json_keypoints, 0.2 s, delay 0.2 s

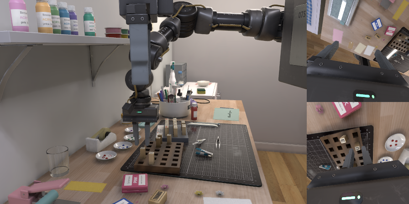R 592 -108 800, -1 1 -100, 99 -16 -1, 24. L 559 298 1071, 0 0 -100, 0 -100 0, 110. Base. Camera 537 675 1106, 2 -98 -22, -100 -2 -2
{"right": {"points": [593.1, -108.8, 919.8, 570.4, -104.6, 800.0, 613.9, -111.6, 799.7]}, "left": {"points": [558.9, 298.2, 1190.6, 558.8, 233.1, 1070.7, 558.8, 363.1, 1070.6]}, "base": [0.0, 0.0, 0.000]}

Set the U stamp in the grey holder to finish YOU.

{"right": {"points": [592.1, -108.2, 910.7, 569.6, -103.9, 790.9, 613.1, -111.0, 790.5]}, "left": {"points": [558.6, 298.2, 1190.9, 558.6, 233.2, 1070.9, 558.6, 363.2, 1070.8]}}
